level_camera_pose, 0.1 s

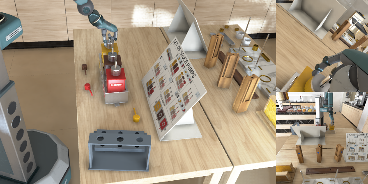R -98 754 1300, -1 100 8, 98 0 17, 14, tips -4 26 124, 33 65 125, 6 45 70. Base. Camera 1723, 4 64 77, 100 -7 0
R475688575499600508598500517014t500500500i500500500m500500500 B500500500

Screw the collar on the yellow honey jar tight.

R475688575499600508598500517007t512504499i491496498m500500499
